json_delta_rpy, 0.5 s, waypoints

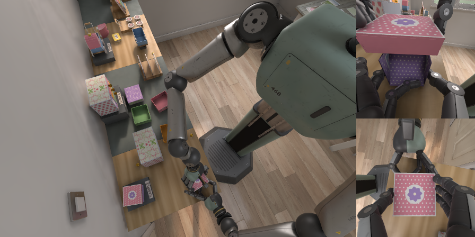R 450 16 124, 4 37 -93, 100 0 4, 84, tips 0 -53 145, 23 44 146, 0 48 147, -23 46 146. L 429 44 37, -12 -93 -34, -99 12 1, 74, tips 0 29 144, 23 -99 132, 0 -63 146, -23 5 135. Base. Camera 545 -2 1003, -22 -32 -92, -81 58 -1

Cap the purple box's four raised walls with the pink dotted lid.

{"right": {"position": {"x": -1.0, "y": 0.7, "z": -1.6}, "rotation": {"roll": 0.0, "pitch": 0.0, "yaw": -0.2}, "grip": 0.55, "thumb": {"thumb_x": 0.0, "thumb_y": 8.7, "thumb_z": 0.5}, "index": {"index_x": 0.0, "index_y": -0.4, "index_z": 0.1}, "middle": {"middle_x": 0.0, "middle_y": -7.5, "middle_z": -0.1}, "ring": {"ring_x": 0.0, "ring_y": -5.3, "ring_z": 0.0}}, "left": {"position": {"x": 0.1, "y": -0.4, "z": -0.1}, "rotation": {"roll": 0.1, "pitch": 0.1, "yaw": 0.0}, "grip": 0.47, "thumb": {"thumb_x": 0.0, "thumb_y": -18.2, "thumb_z": -5.5}, "index": {"index_x": 0.0, "index_y": 0.8, "index_z": 0.1}, "middle": {"middle_x": 0.0, "middle_y": 26.3, "middle_z": 1.7}, "ring": {"ring_x": 0.0, "ring_y": -1.5, "ring_z": 1.2}}, "base": {"forward": 0.0, "left": 0.1, "turn_left": 0.0}}
